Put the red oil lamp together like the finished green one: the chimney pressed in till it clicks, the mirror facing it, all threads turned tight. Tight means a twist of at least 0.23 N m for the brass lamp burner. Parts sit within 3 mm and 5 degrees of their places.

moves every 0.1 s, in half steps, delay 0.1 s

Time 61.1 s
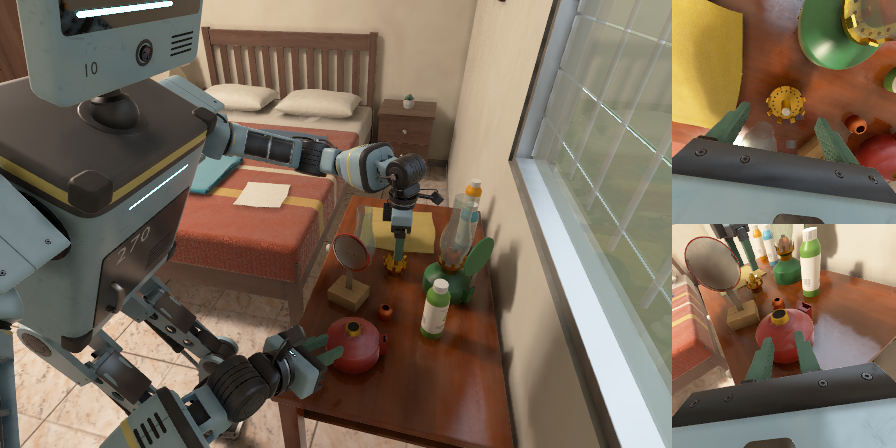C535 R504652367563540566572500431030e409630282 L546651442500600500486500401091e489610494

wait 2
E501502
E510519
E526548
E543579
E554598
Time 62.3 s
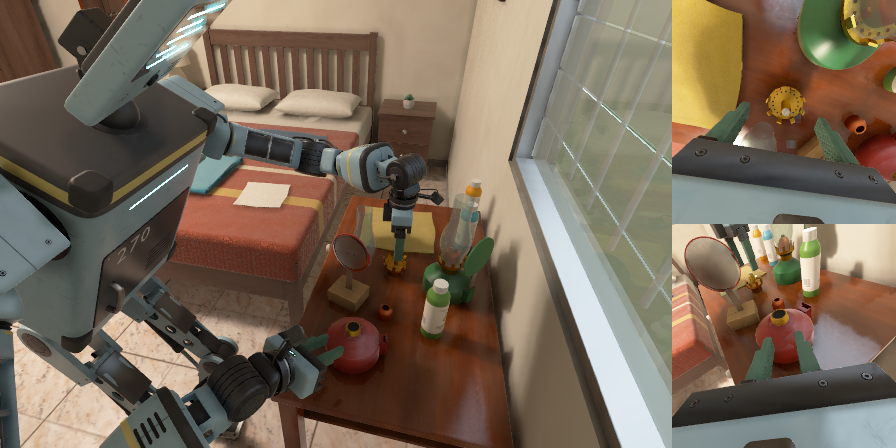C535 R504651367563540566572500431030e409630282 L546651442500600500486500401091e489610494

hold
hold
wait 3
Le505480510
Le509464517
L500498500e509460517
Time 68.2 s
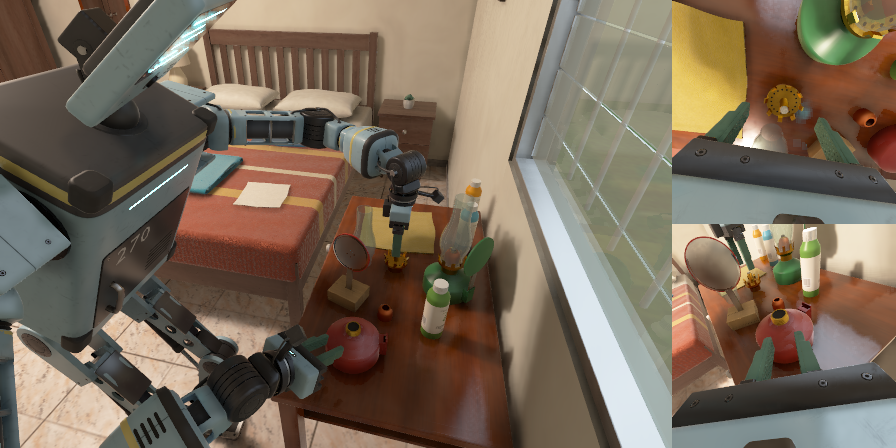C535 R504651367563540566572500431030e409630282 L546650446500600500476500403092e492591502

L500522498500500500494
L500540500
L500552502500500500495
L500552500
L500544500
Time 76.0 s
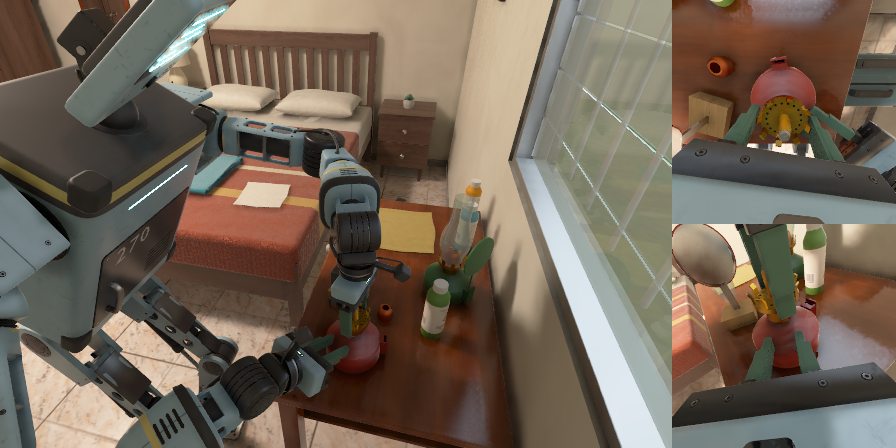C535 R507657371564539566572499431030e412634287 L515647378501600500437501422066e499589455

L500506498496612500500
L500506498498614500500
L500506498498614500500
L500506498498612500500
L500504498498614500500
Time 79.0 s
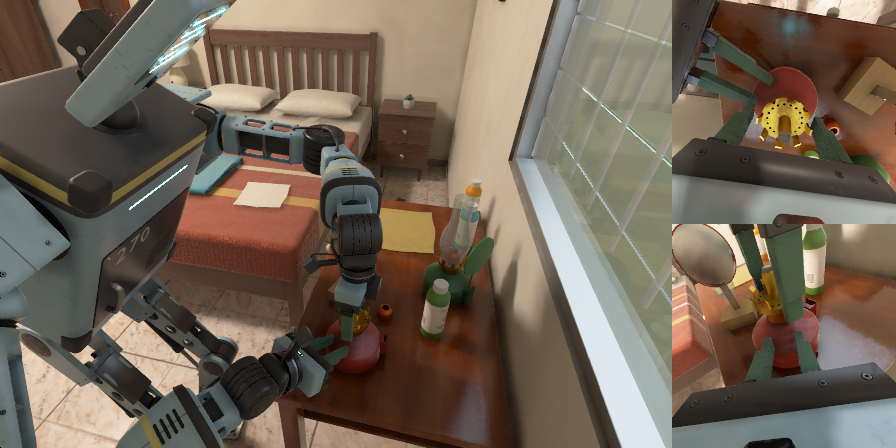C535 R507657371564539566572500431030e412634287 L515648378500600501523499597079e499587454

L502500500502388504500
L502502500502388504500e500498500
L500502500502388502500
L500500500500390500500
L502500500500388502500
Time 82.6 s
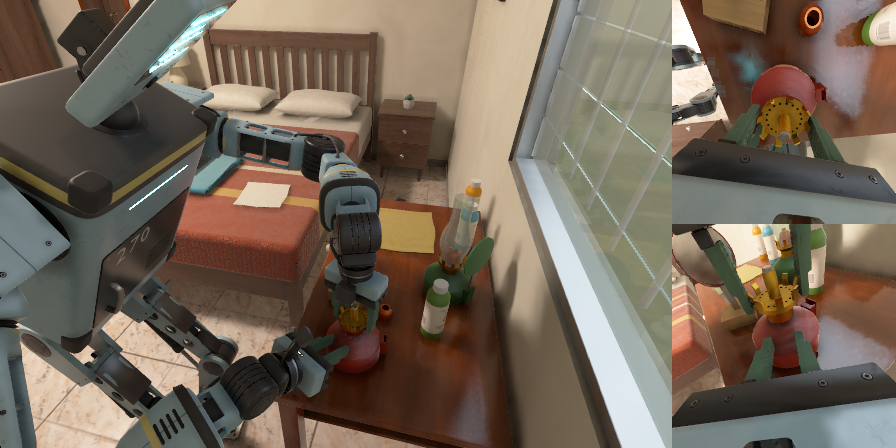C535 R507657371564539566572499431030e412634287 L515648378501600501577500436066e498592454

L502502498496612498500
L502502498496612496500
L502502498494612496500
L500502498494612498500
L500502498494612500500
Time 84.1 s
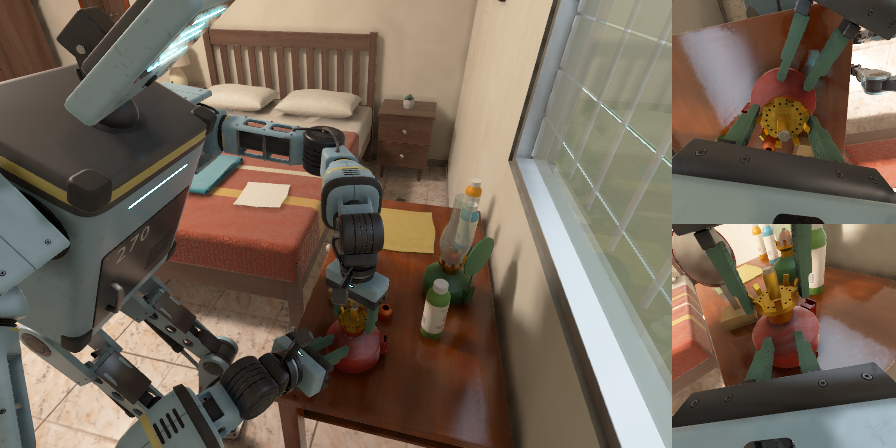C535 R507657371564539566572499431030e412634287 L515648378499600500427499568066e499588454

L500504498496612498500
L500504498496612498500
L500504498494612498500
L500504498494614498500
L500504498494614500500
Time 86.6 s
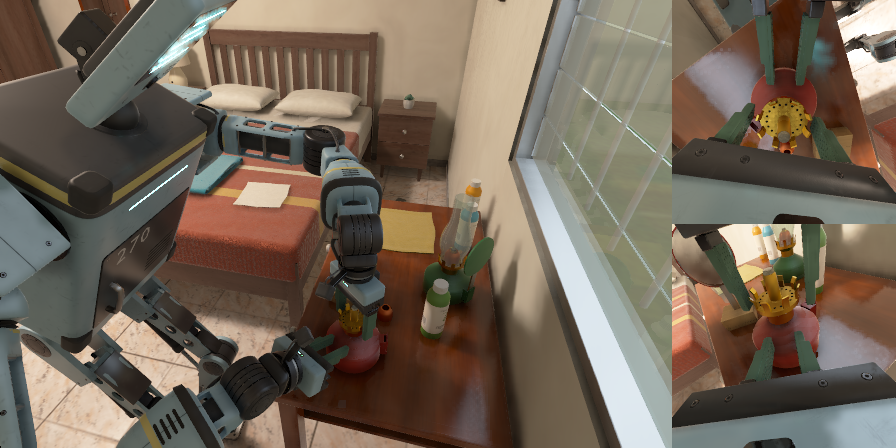C535 R507657371564539566572500431030e412635287 L515648378499600500428500569079e499588455

L502502500502390504500
L502500498500390502500
L502500500502388502500
L500502500502388502500
L500502500502388502500
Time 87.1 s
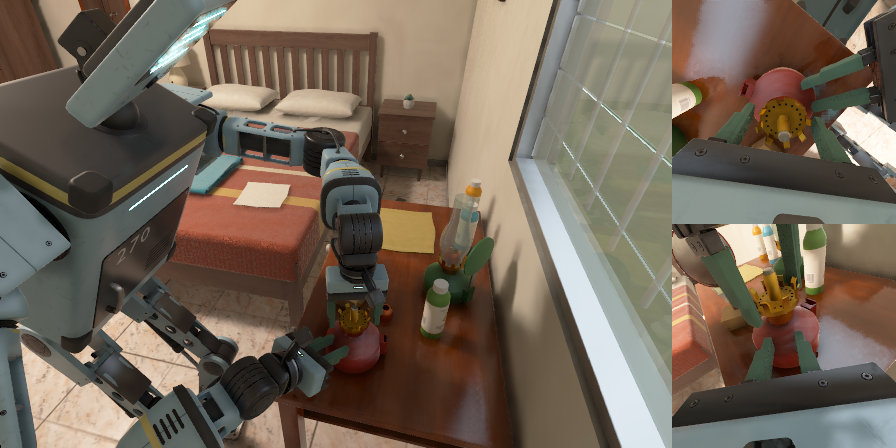C535 R507657371564539566572499431030e412635287 L515648378500600499404499471079e499589455

L502500500502388502500
L502500500500388502500
L502500500500390502500
L502502500502390502500
L502502500502388502500
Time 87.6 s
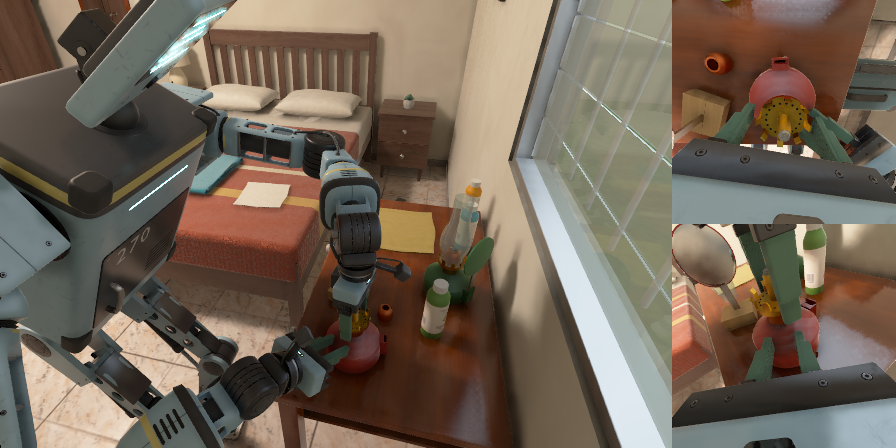C535 R507657371564539566572500431030e412635287 L515648378501600499469499405079e498591455

L500502500502388502500
L502500500502388502500e498500498
L502500500502390502500
L502500500500398502500
L500502500500416502500
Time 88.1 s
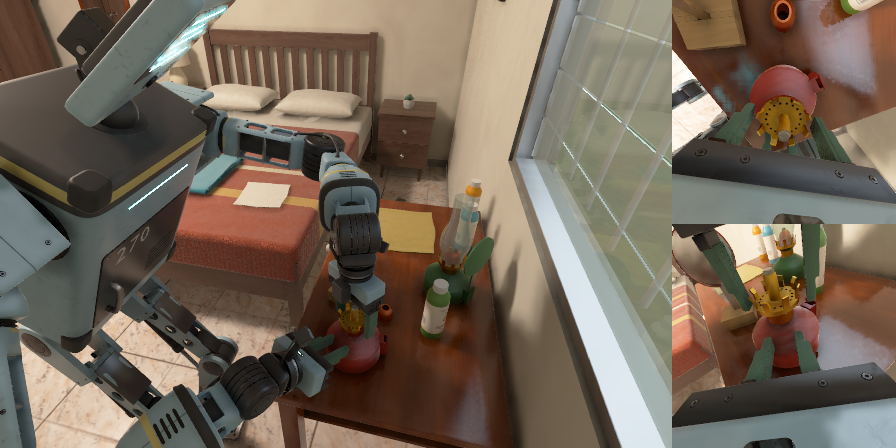C535 R507657371564539566572499431030e412634287 L515648378501600500575499434079e498592455

L502502500502448502500
L502502500502478502460
L500500500500492500460
L500500500500498500460
L502500500500500500490
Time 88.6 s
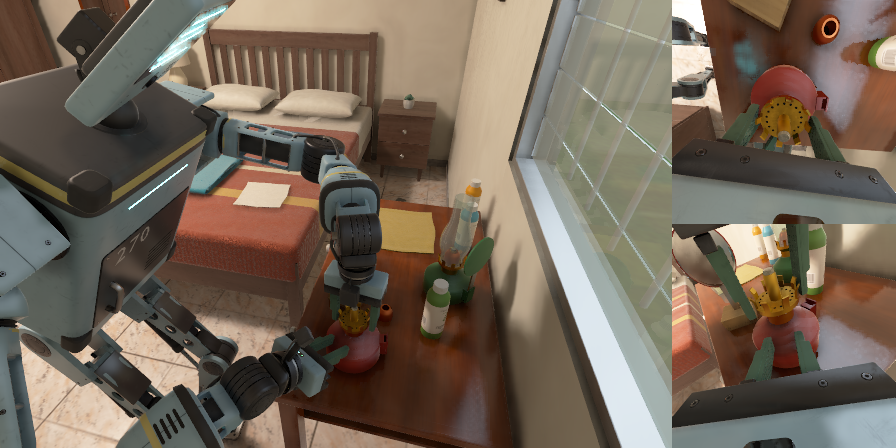C535 R507657371564539566572499431030e412634287 L515648378501600501593500463067e498593454

L502500498500502500490
L502500498500502500490
hold
hold
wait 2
L502500500498520500500
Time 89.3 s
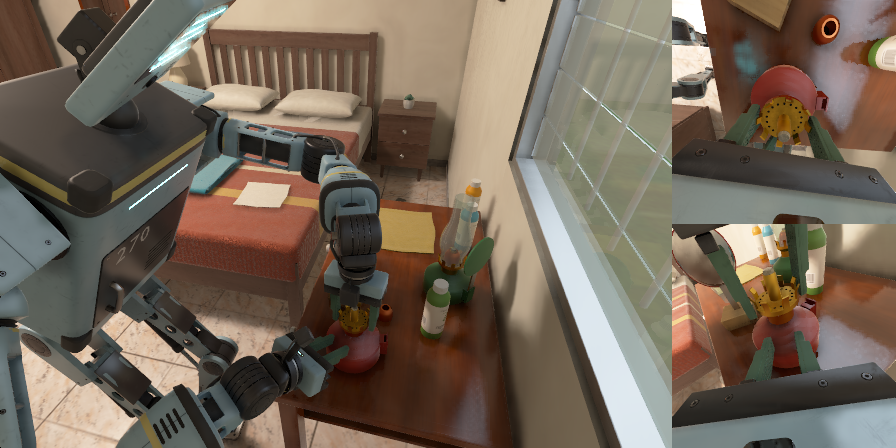C535 R507657371564539566572499431030e412634287 L515648378501600501593500463066e498593454

L502500498498544498500
L502500498498574498500
L502500498498600498500
L502502498498610496500
L502502498496612496500
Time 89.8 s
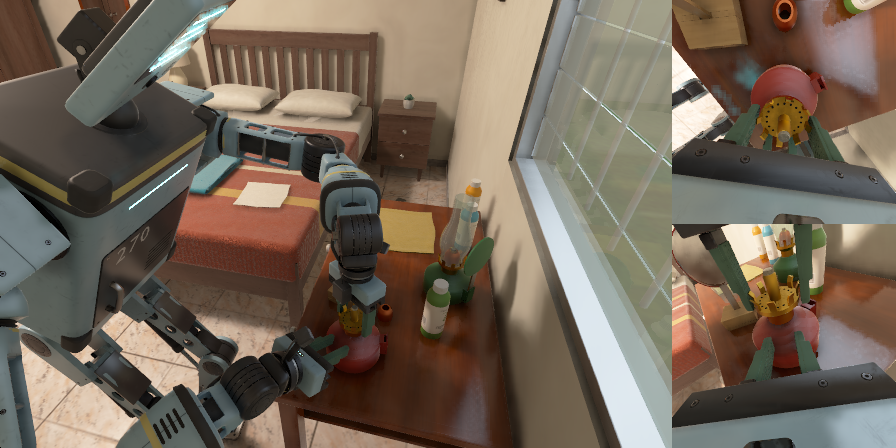C535 R507657371564539566572499431030e412634287 L515648378500600501552501415066e498592454

L500502498494614498500
L500502498494612498500
L500502498494612498500
L500502498494612500500
L500502498494612502500
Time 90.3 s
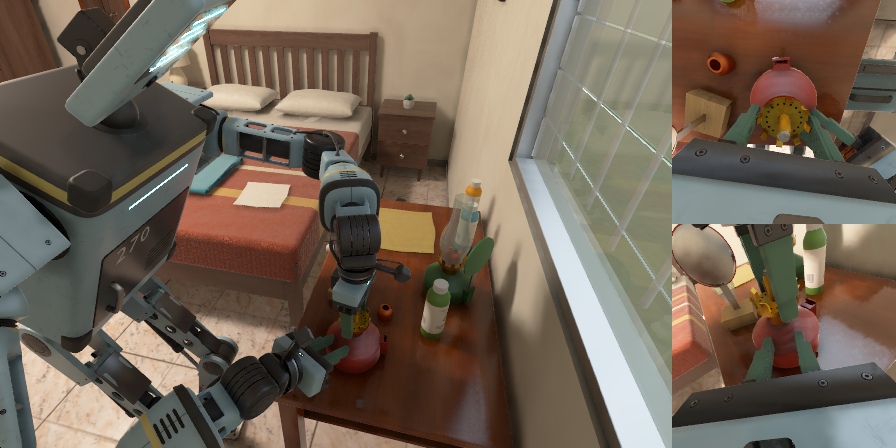C535 R507657371564539566572499431030e412634287 L515649379501600501441502419066e498590454

L500502498494612502500
L500502498496612502500
L500502498498612502500e502488498
L500502498498612502500
L500502498498612500500
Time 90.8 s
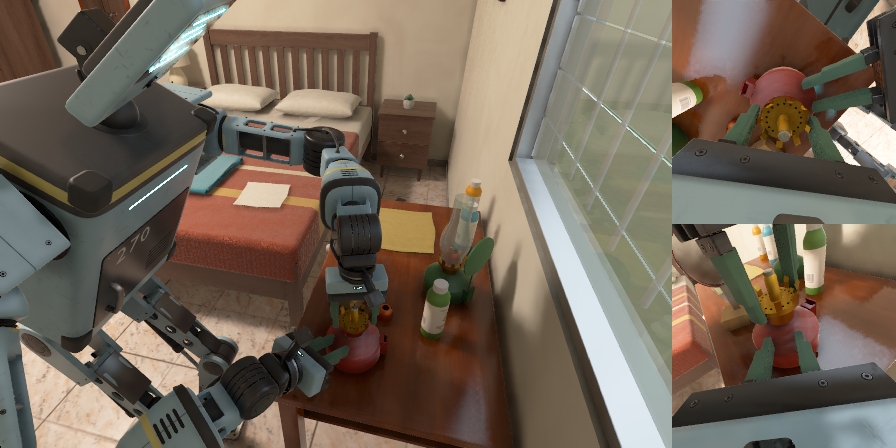C535 R507657371564539566572499431030e412634287 L515649378500600500400500502066e499588455

L500502498498610500500
L500502498498610500500
L500502498498612498500
L500502498498612498500
L500502498496612496500
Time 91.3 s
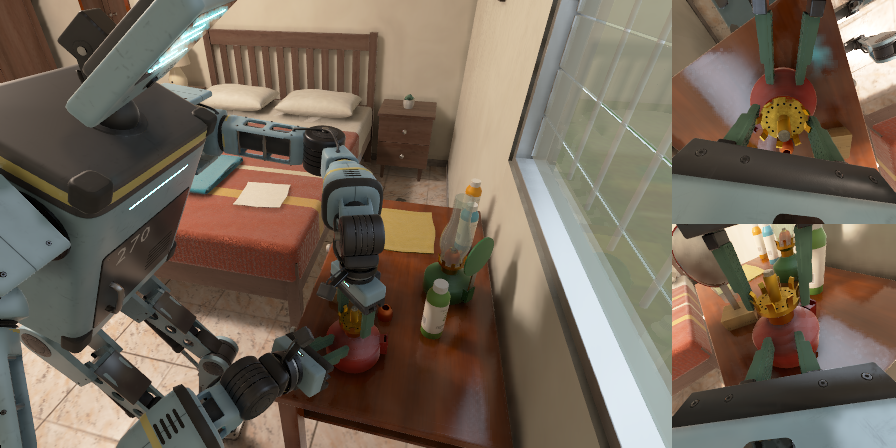C535 R507657371564539566572500431030e412634287 L515649379498600501463498593066e499587454

L500502498496610496500
L500502498496602498500
L500502498496584500500
L500502498496566500500
L500502498496554500500
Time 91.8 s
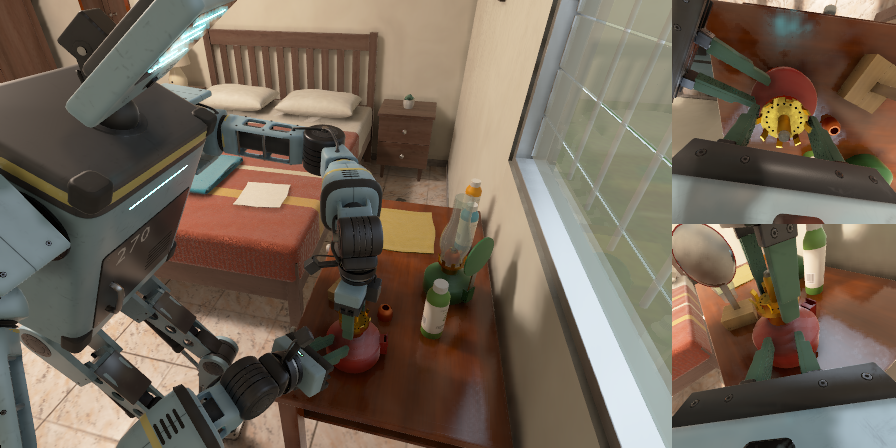C535 R507657371564539566572500431030e412634287 L515649379500600503541498591066e499587453

L500502498496548502500
L500504498496542502500
L500502498496534502500
L498502498498522502500
hold
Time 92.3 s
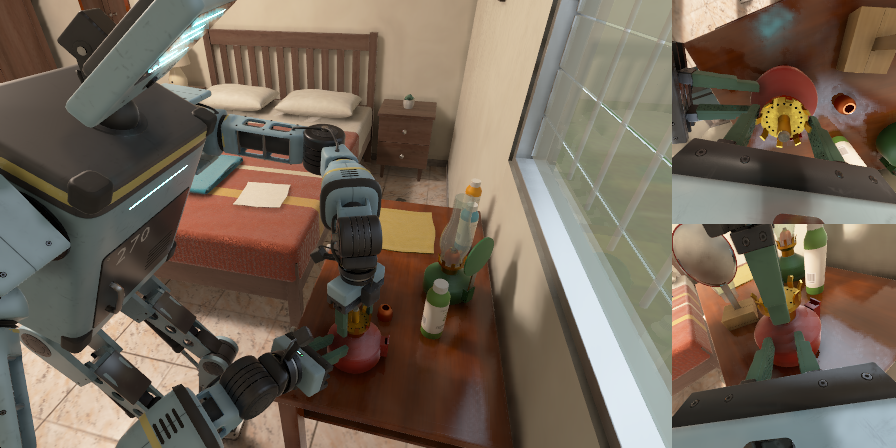C535 R506657371564539567572500431029e412634287 L516649378501600502571498570066e499586453

hold
L494504500500506504510
L494504500500506504507
hold
L502500500
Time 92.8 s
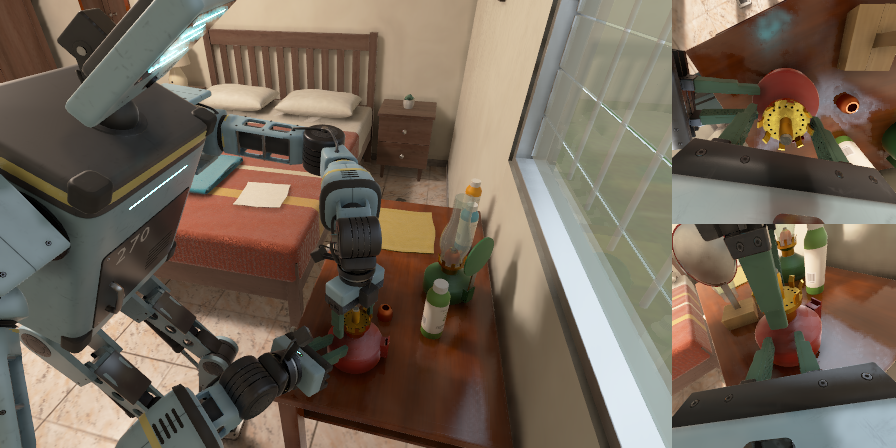C535 R506657371564539567572499431029e411634287 L515649378500600502574499567073e499587453

R500512496 L502498500500500500508
R494502492 L504488500
R485486483496502506507 L504474500500498500515
R468454470489502511500 L504454502500492500500
R454434459481502519514e493448455 L506442508500482500500
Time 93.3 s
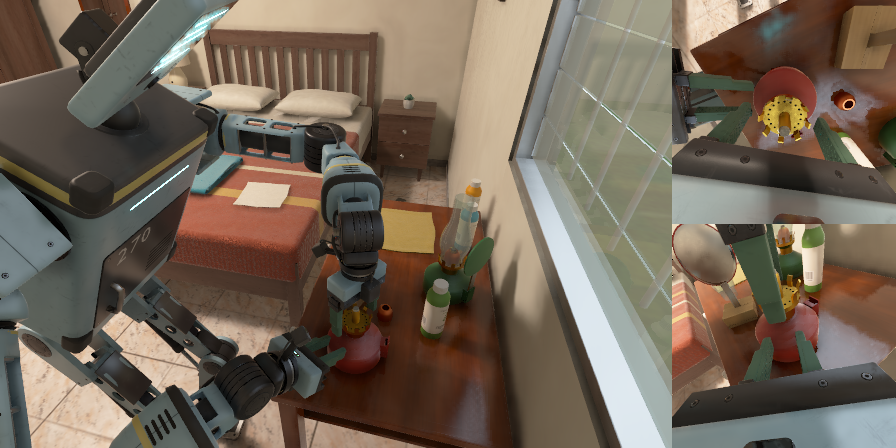C535 R504655369563543565572500430037e410634285 L515645378500600501573499568089e499585454

R449426453474504527500e507432452 L509446519500460500500
R451432453472506530504 L510458529500436502500
R464452464477504523500 L512472539500418502500
R477470479485502515500 L513482543500406502500e503484544
R488486491 L513484545500402502500
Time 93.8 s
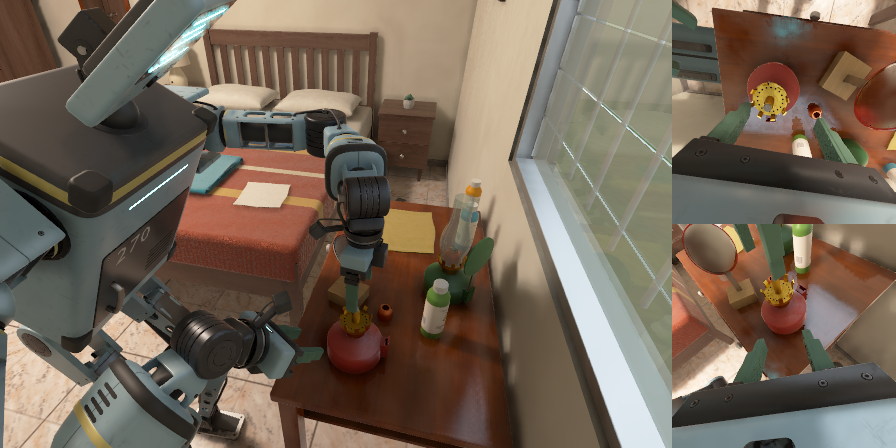C535 R492638357553569550569500428050e412618275 L518633387500600500517500599089e500578463

L513484545500402502500
L513484545500402504500
L513484545502402504500
L511484545502402504500
L511484543500402504500
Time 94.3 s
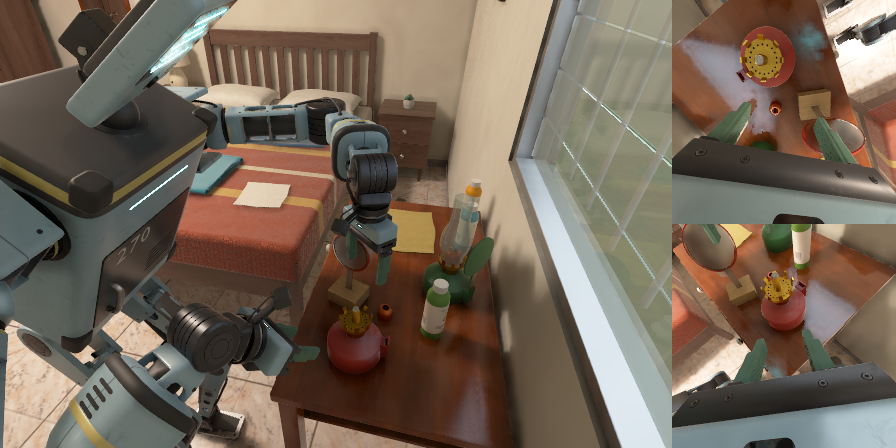C535 R492637357552569550569500428050e412617274 L522628399499600499430500571089e500575475

L511484543500402504500
L507484543502402504488e494482536
L498486542502402504500
L488486537502402504476
L476488537502400506500
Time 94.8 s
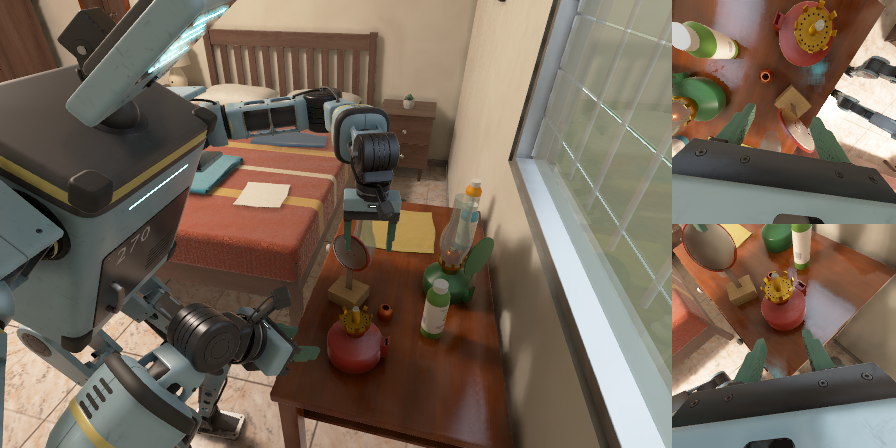C535 R492637357552569550569500428050e412617275 L522624411498600498401498485063e498572486

L470486532502402506479
L468488530502410504500
L473490524502422504492
L481494517502444504500
L489496511502468504500e495490510
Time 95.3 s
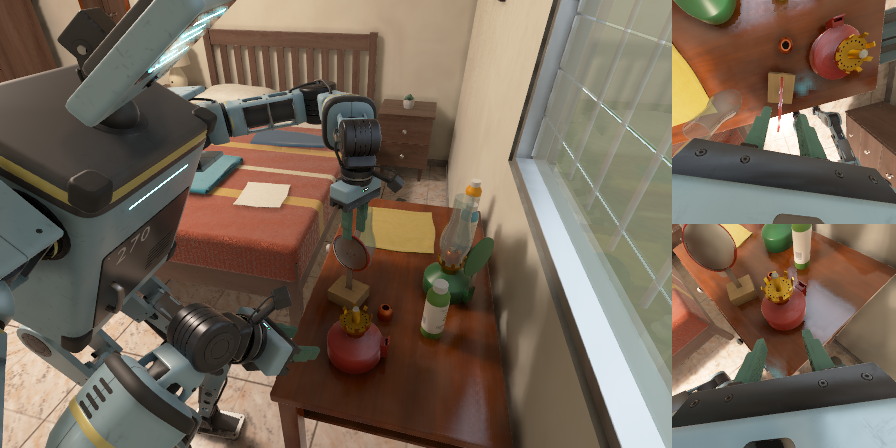C535 R492637357552569550569500428050e412617275 L515621418498600497439496421036e495571495

L496498504500486502500
hold
hold
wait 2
L498500500
hold
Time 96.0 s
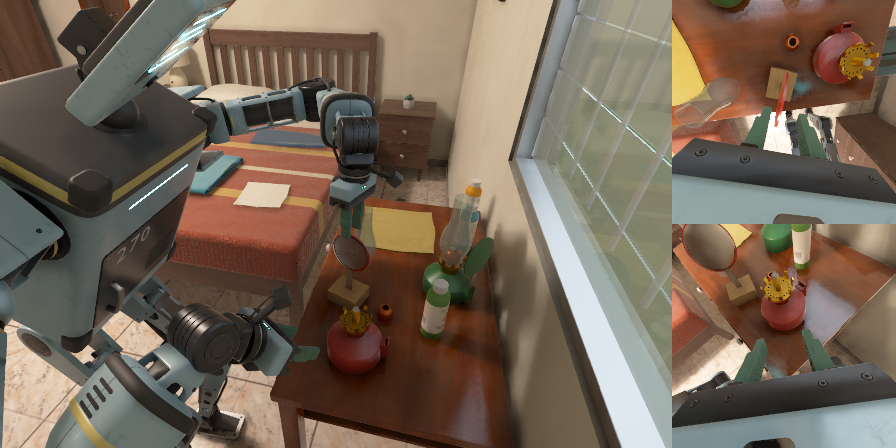C535 R492637357552569550569500428050e412617275 L514621419497600497444496417036e494570496

hold
L500512502
L500528502502500498494
L500550504
L502564504502502498486
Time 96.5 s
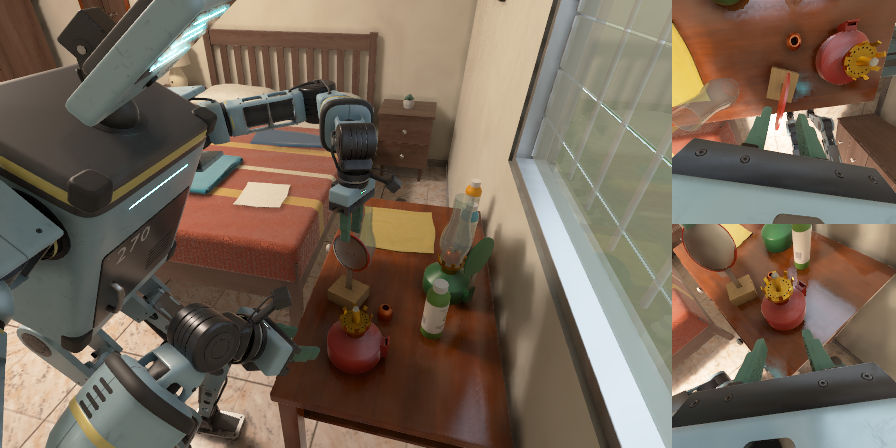C535 R492637357552569550569500428050e412617275 L514627419498600498444497417030e495573496

L502566504
L500556500
L500536500
L500518500
L500508500
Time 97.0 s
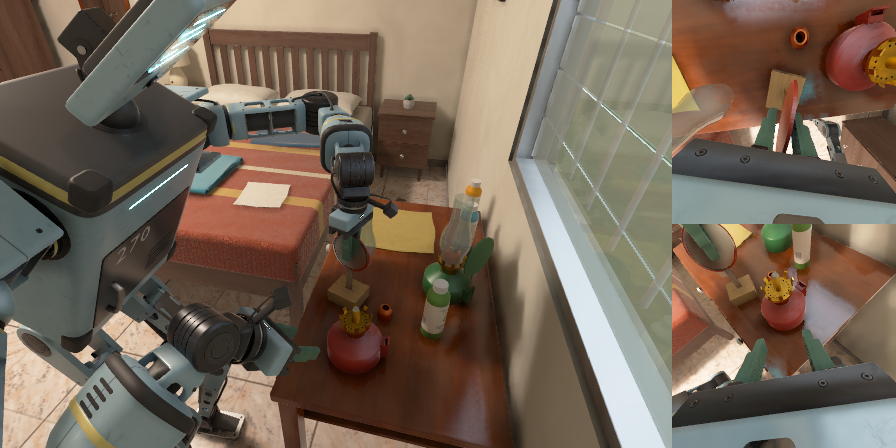C535 R492637357552569550569500428050e412617275 L514639420499600498443498418021e495578496

hold
hold
L500500500502500500479
hold
L500500500500500500500
hold
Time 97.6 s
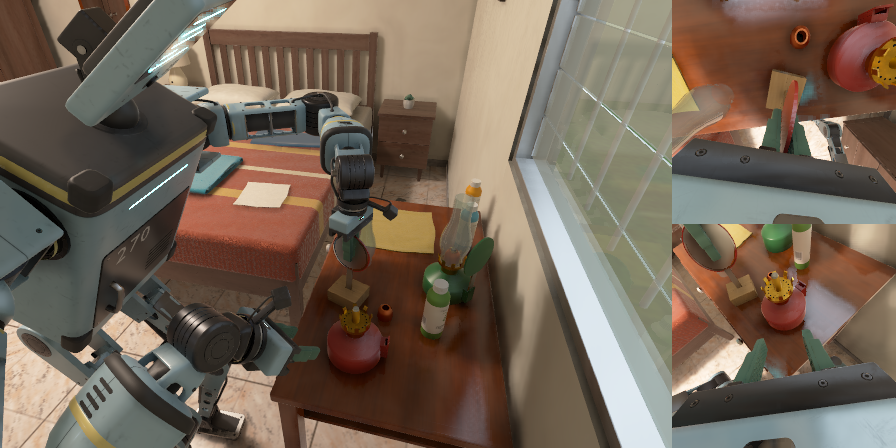C535 R492637357552569550569500428050e412617275 L514640420499600499444499417004e495579495

L500496500
L500486500
L500470500
L502452500
L502440500e498468504
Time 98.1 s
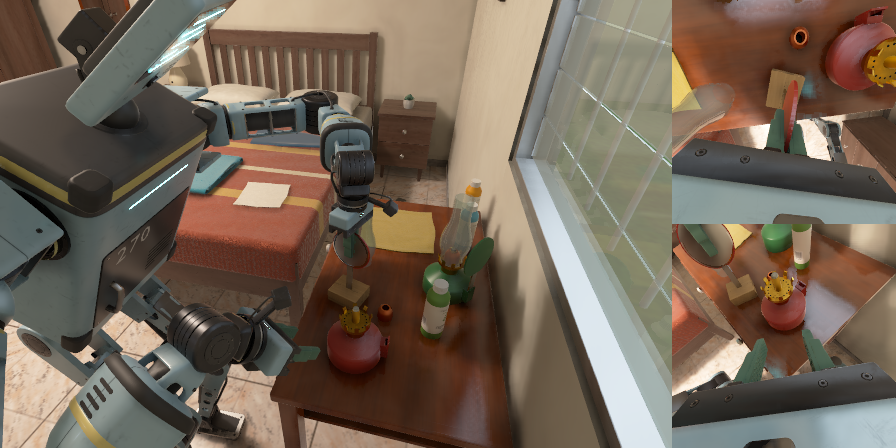C535 R492637357552569550569500428050e412617275 L514637420499600499444498417003e495577496

L500442502e498466500
L500452502
L500474500
hold
L500500500
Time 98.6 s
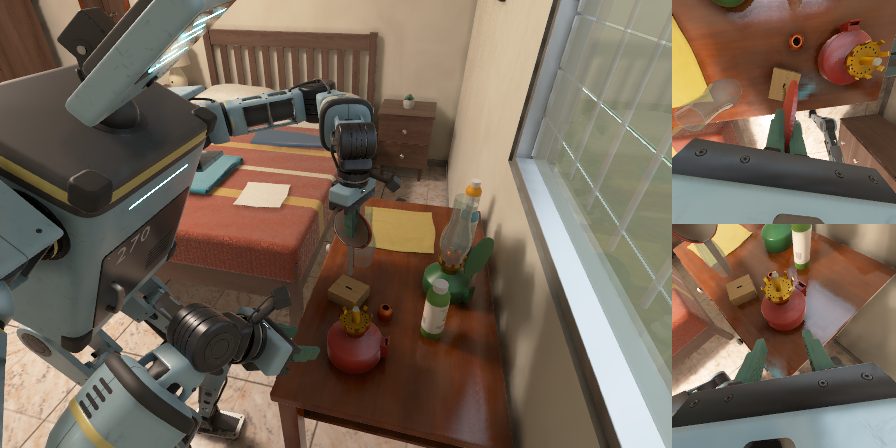C535 R492637357552569550569500428050e412617275 L514624420499600499444498417003e494571496

hold
L502498498500502500500
L509498486500510500500
L522498471500524498500
L541498446500546498500
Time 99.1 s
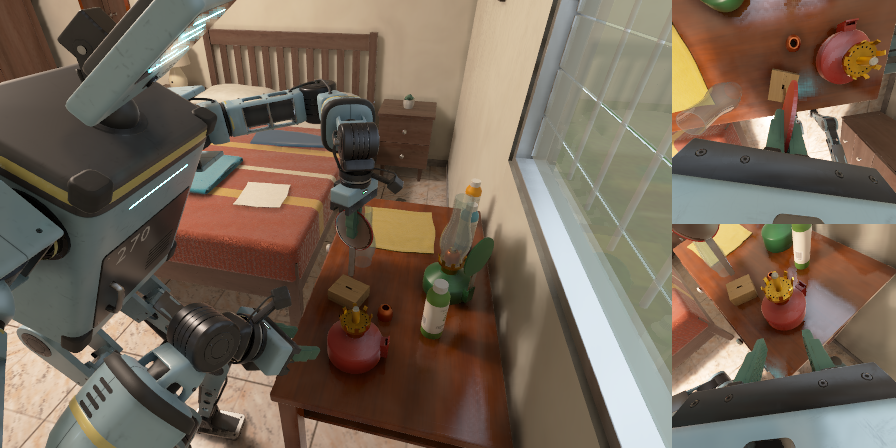C535 R492637357552569550569500428050e412617275 L516623418499600499439498421003e495571494

L559496423498566498500
L568496406498578496500
L566494398498584494500
L546494395498584494500
L522498395500580496500
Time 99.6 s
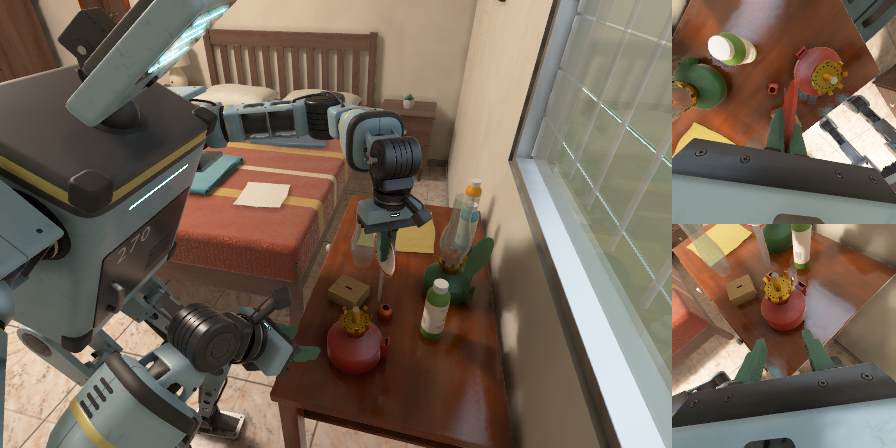C535 R492637357552569550569500428050e412617275 L531622395499600500403499476003e500572469

L502504406500568496500
L490510425498548496500
L495512454498526498500
L501510478500510500500
L502504492
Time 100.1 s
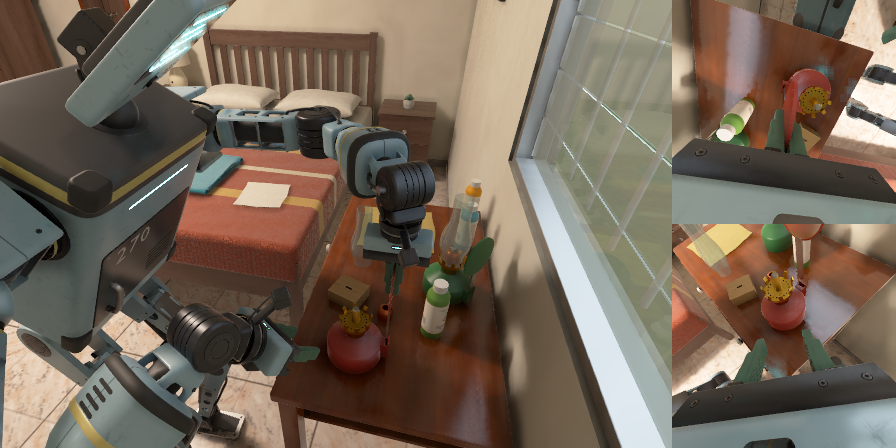C535 R492637357552569550569500428050e412617275 L532624375500600500403500522003e497573445

L500502498
hold
hold
L500502500
L500506502
L500512504
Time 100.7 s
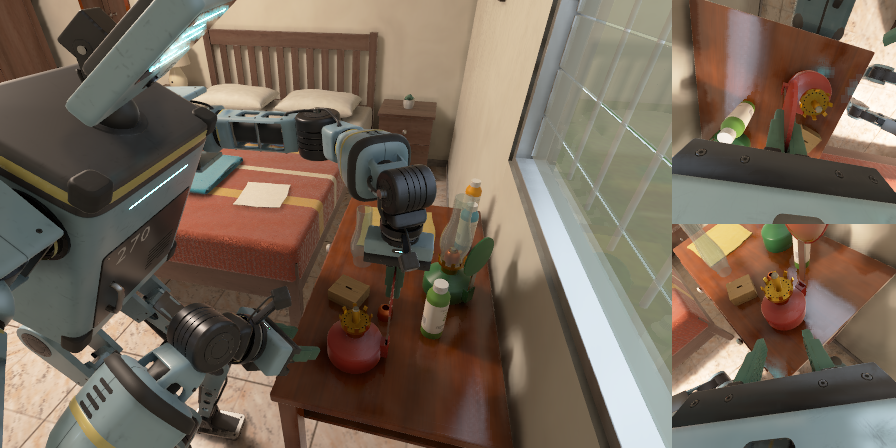C535 R492637357552569550569500428050e412617275 L532625375500600500403500523003e497573444

L500518504
L500520504
L500522502
L500524500
L500528500
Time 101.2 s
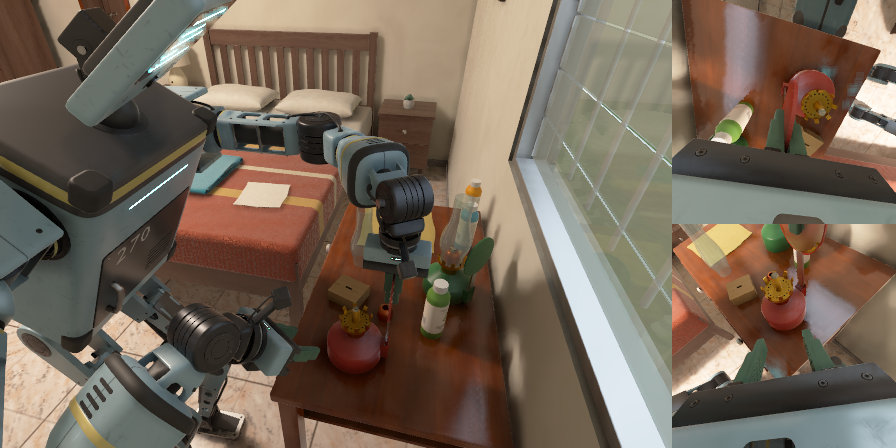C535 R492637357552569550569500428050e412617275 L532630375500600500403500523003e497576445

L500530500500500502500
L502530500
L502520498500500502500
L502512500
L500506500
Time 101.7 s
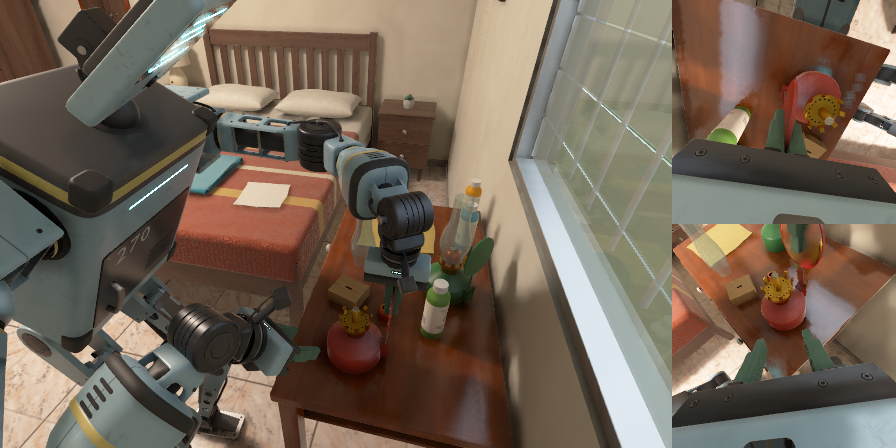C535 R492637357552569550569500428050e412617275 L532637375499600500403499523003e497580444

hold
hold
L500502500500500500510
hold
hold
hold
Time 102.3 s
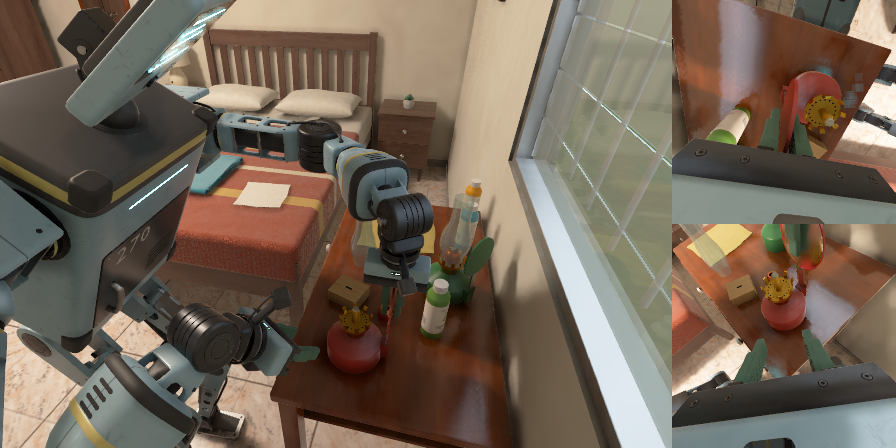C535 R492637357552569550569500428050e412617275 L532637375499600500403499523013e497580444

R500498506 L500494500500500500515
R499496520500504502500 L500486500
R498490542498512506500 L500466500500500500513
R494482570498518508500 L500442500
R493476590498522508500 L500426506500498500500
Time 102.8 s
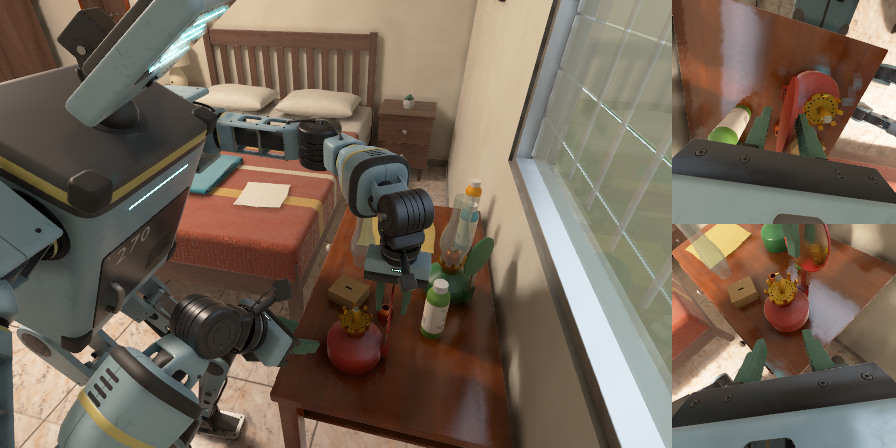C535 R491636361553571547566501425050e417619278 L532634375499600501403499523040e497578444

R490472602498526508500 L499424514498492498500
R490470608497528510500 L498434534496480494505
R492470610497528510500e611498629 L492460562495466488500e513468589
R492470608498528508500e607462619 L491484586493452484505
R490470604498528506500e602426606 L488500599489444483500
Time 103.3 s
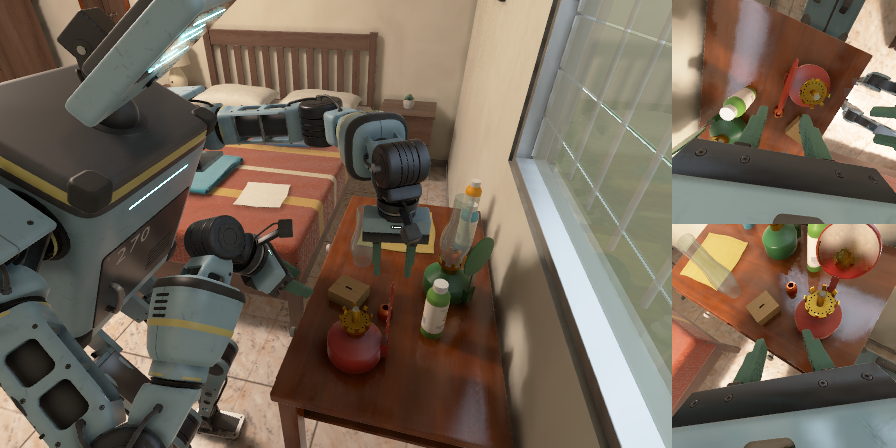C535 R489629389556576532546504411050e445625306 L532617383505600498400505508045e499568456

R490474600498526506500e588410603 L488508605485440481506
R494478598498528506500e572404606 L487512611483438481500
R505488582498528506500e550412595 L485512615479438483505
R527508554500528506500e530430564 L485510615475438482500
R549530519500530504503e516444529 L485510615473438482505
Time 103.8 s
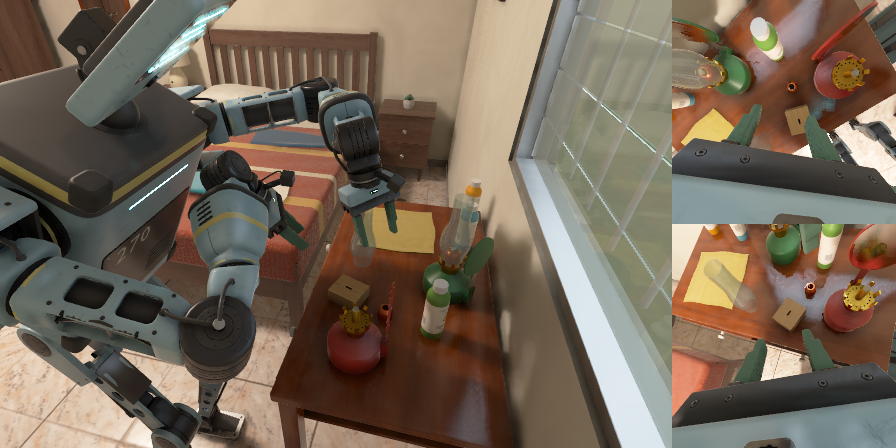C535 R488622416559580514521502402050e467602335 L528618413527596491415520451061e495568493

R571550488500530502500e512442501 L487510613471438484500
R584564471500528502500e505468488 L487510611469442486505
R590570461500528502500e498506494 L488510605469446486500
R588570461498528500503 L489506589471456488500
R588570461498528498500 L492506560480470493500
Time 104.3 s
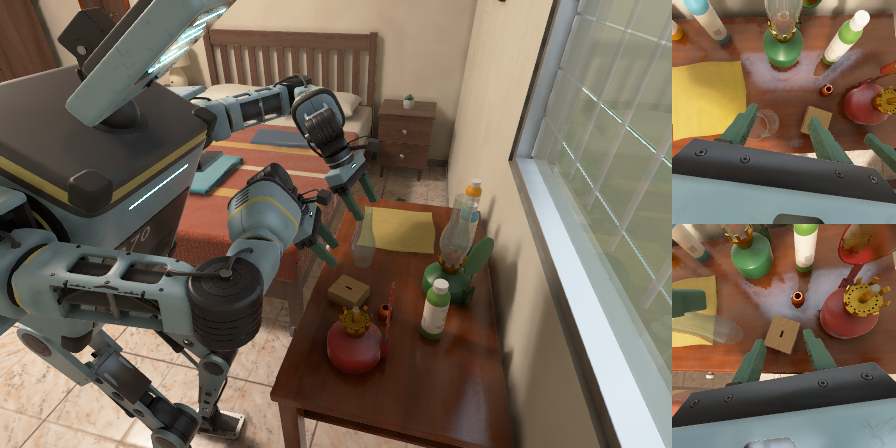C535 R510638412558581495489501401056e469594339 L524621446550585485462507408071e471576530

R586568463500528498500 L498502534488482495500
R580566465500526498500 L501502514
R566554470498522498500 L500502504
R545538481498514498500
R525522489500508498500
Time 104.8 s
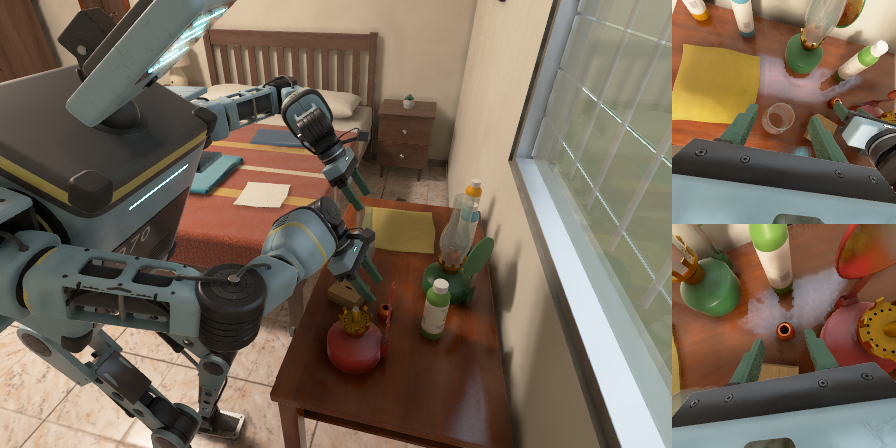C535 R531655403557580479466500406056e468601346 L524622453555582484472500404071e466577534

R510510495
R502504500
hold
hold
R506510500
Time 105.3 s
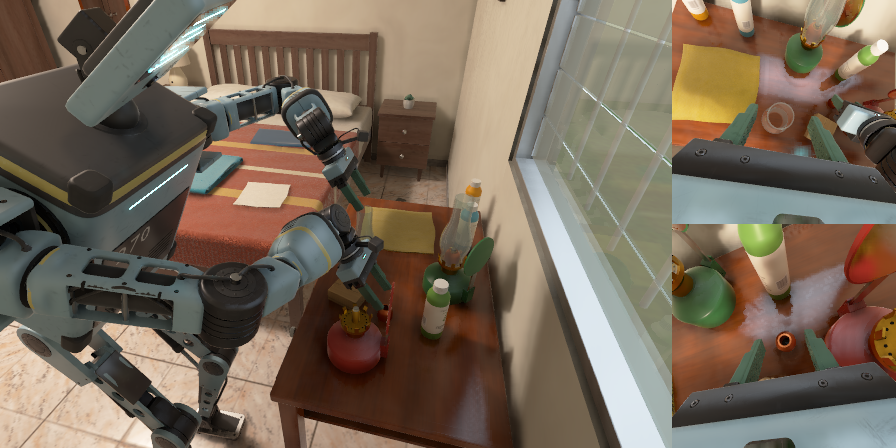C535 R533657403557579478463500407056e467602347 L524622453555582484472500404071e466577534

R512522499500500500492
R512538499
R512546497
R508536498
R504520500
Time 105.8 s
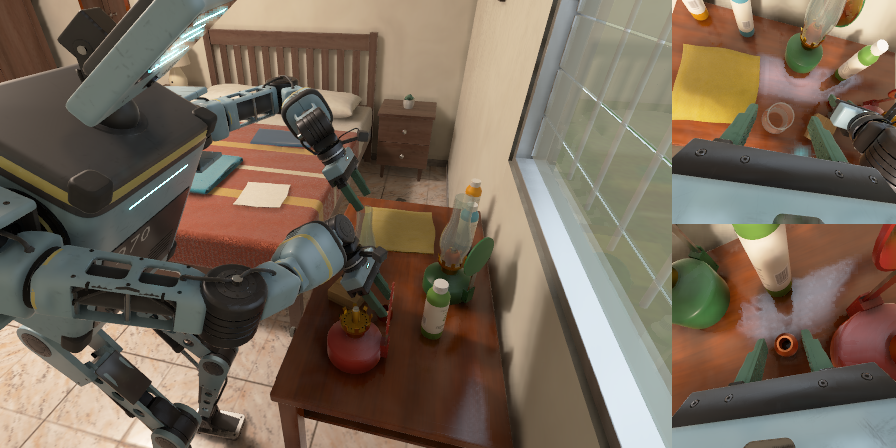C535 R536664402557579478463500407048e466605349 L524622453555582484472500404071e466577534

R500510500
hold
hold
R500498500500500500460
R500498500500500500460
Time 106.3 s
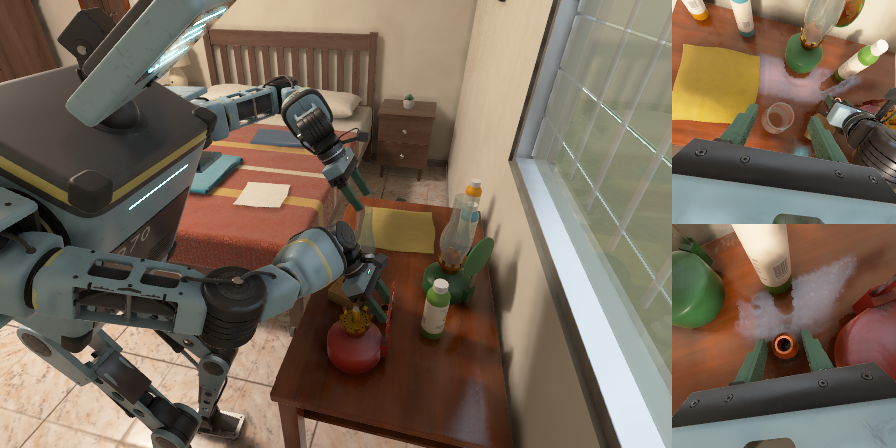C535 R536667402557579478464500407048e466606350 L524622453555582484472500404071e466577534

R502500500500500500460
R502500500500500500490
R500498500500500500490
R498482500500500500490
R500464500
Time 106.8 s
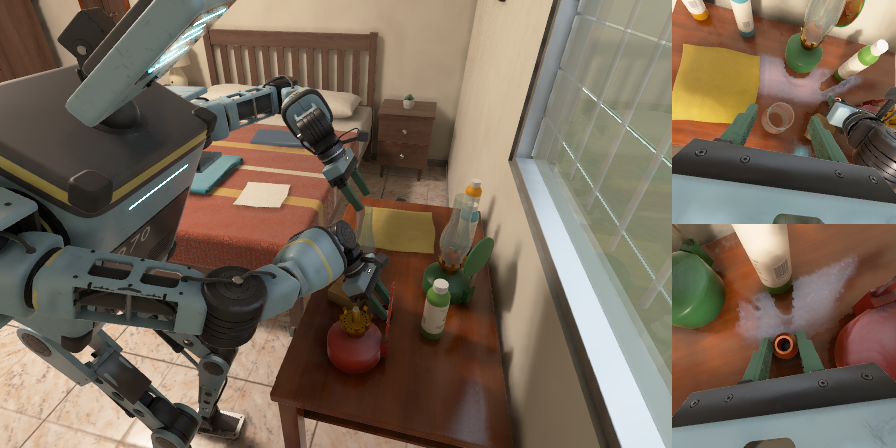C535 R536666402557579478464500407035e466606349 L524622453554582484472500404071e466577534

R500450500
R500448500
R500466500
hold
R500500500
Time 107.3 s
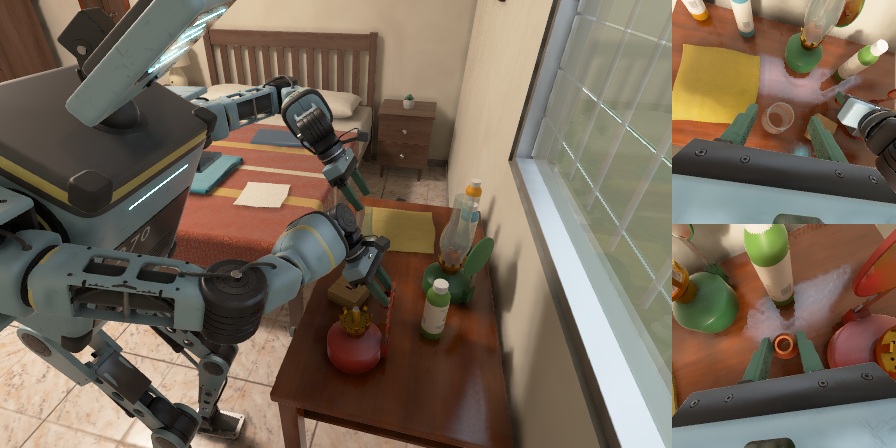C535 R536656402557579478464500407035e468601348 L524622453555582484472500404071e466577534

hold
R500498500
R494490498500494500500
R484476497500488502500
R470454494500478504500
R459434490502466504500e504462424
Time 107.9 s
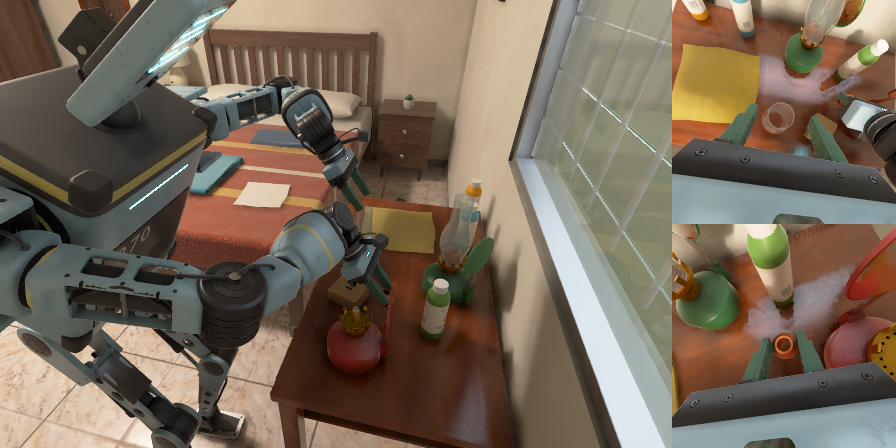C535 R534653402557580480468500405035e468600344 L524622453554582484472500404071e466577534

R449420487502458504500e501452414
R445416483500454504500
R448422471500452502500
R454438457500452500500
R464462438500454498500
